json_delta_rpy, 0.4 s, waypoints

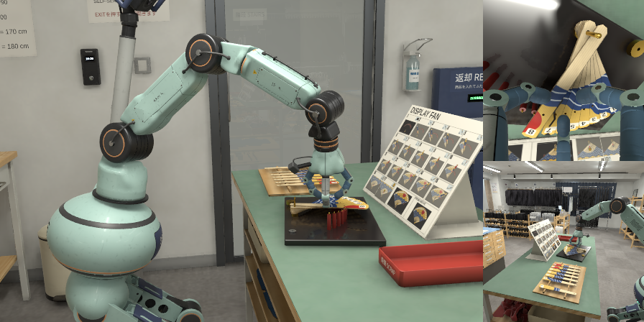R 488 -289 58, 10 19 -98, 35 91 21, 37, tips 0 -26 133, 23 13 133, -23 13 132. Base. Camera 110 -1499 452, 12 97 -22, 99 -13 -3

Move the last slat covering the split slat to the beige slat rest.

{"arm": {"position": {"x": 0.9, "y": -0.9, "z": -16.5}, "rotation": {"roll": 0.8, "pitch": -0.3, "yaw": -0.8}, "thumb": {"thumb_x": 0.0, "thumb_y": -0.1, "thumb_z": 0.0}, "index": {"index_x": -0.3, "index_y": -0.3, "index_z": -0.2}, "middle": {"middle_x": 0.6, "middle_y": -0.4, "middle_z": 0.2}}, "base": {"forward": -0.1, "left": 0.0, "turn_left": 0.0}}
